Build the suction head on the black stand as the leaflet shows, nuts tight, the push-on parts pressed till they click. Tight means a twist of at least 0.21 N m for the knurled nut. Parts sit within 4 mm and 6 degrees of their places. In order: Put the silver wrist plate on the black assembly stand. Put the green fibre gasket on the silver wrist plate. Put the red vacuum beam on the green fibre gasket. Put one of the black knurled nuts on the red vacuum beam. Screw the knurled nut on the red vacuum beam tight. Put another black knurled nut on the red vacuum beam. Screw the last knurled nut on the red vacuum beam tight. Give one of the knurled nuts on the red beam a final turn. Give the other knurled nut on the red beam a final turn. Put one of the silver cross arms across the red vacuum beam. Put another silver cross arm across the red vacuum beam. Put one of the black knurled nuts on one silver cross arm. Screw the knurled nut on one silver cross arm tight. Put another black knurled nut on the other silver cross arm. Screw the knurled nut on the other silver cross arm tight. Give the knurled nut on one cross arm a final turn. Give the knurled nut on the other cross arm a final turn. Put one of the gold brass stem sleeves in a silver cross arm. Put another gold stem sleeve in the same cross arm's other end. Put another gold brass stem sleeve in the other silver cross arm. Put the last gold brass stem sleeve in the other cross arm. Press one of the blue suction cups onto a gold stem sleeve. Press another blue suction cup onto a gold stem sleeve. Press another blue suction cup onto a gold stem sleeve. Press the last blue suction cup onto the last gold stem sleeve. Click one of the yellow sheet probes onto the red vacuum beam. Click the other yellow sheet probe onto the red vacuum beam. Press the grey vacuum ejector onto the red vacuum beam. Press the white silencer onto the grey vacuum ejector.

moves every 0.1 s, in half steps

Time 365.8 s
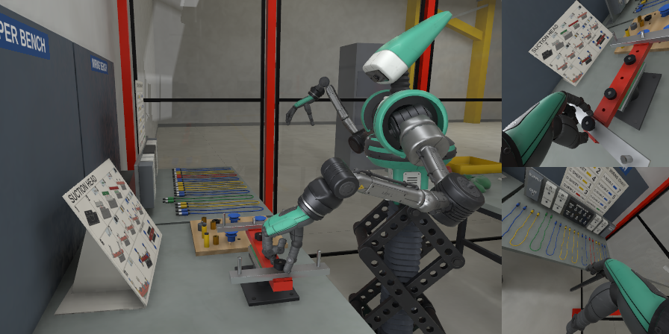C512 R561541704500600500402499519096t515488623i521606624m504606625r487607622l472604602e631560687 L516589429498600500595502469012t502471624i527433626m507456570r490458561l478460556e613561451

Lt515506500i487495500
Lt510501499i491500499
Lt505494499i496507499
Lt502488498i500513498
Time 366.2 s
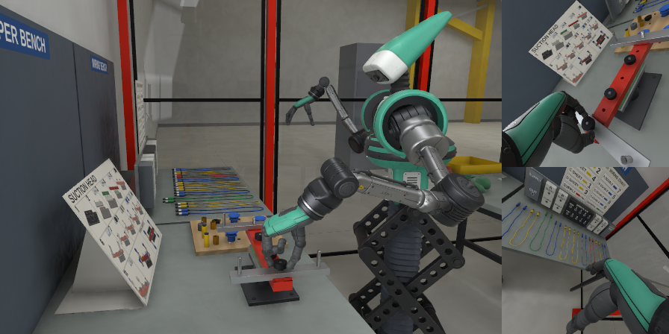C512 R561541704500600500402499519096t515488623i521606624m504606625r487607622l472604602e631560687 L515589429498600500595502469013t515472623i515432626m507456570r490458561l478460556e613561451

Lt501487497i501514497
Lt498488498i502513497
Lt498488497i503513496
Lt497488497i504514496
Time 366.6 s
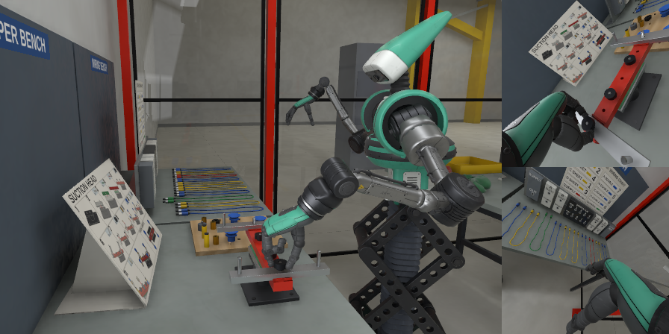C512 R561541704500600500402499519096t515488623i521606624m504606625r487607622l472604602e632560687 L515589430498600500595502469011t513471624i516433626m507456570r490458561l478460556e613561451

Lt497487497i505514496
Lt496486497i505515496
Lt497485497i504515496
Lt498484497i502516496
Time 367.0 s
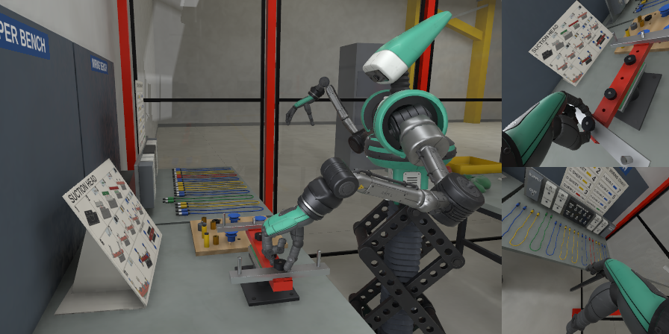C512 R561541704500600500402499519096t515488623i521606624m504606625r487607622l472604602e631560687 L515589429498600500595502469008t506468624i525435626m507456570r490458561l478460556e613561451

Lt500485498i500516496
Lt502485498
Lt496500500i502502499
Lt495502500i504500500
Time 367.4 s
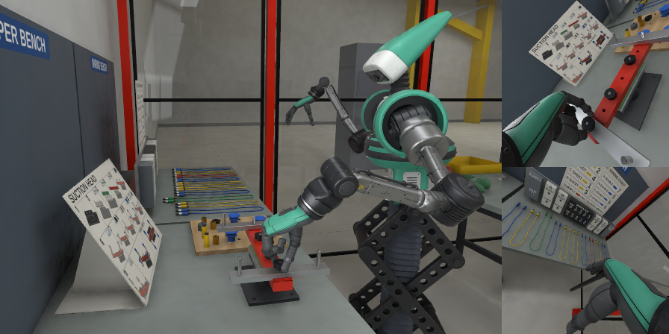C512 R561541704500600500402499519096t515488623i521606624m504606625r487607622l472604602e632560687 L515589429498600500595502469004t499465624i530437626m507456570r490458561l478460556e613561451

Lt497504500i502498500
Lt503507500i496495500
Lt511508500i489493500
Lt515507500i486494500
